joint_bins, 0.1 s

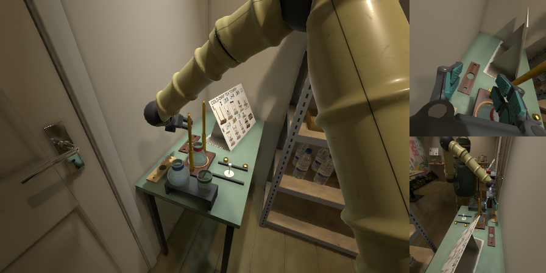R joints 139 -2 41 102 80 58 120, 828 68 899, 76 -26 -60, -33 -94 0, 70. Torso joints 405. Head -3 33. Camera 139 -5 1274, 84 -4 -54, -5 -100 0

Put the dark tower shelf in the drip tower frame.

121 123 124 124 123 131 137 160 128 128 128
